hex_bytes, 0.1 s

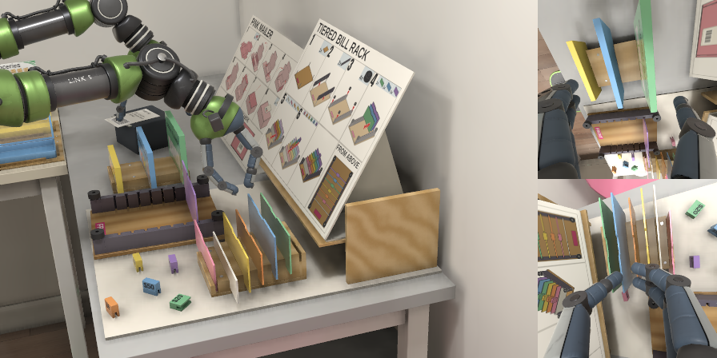R -78 540 1197, 29 92 -27, -95 23 -23, 12, tips 0 -15 145, 12 14 146, -12 14 147. L -271 526 1559, 0 100 0, 100 0 1, 126, tips 0 75 145, 12 -74 146, -12 -74 147. Base. Camera 691, -2 41 91, 100 5 0

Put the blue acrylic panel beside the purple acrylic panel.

88D7BD85A85F80980DE848008008008008008008008008007FB8007FE800800800000800800800800800800800800800800800800
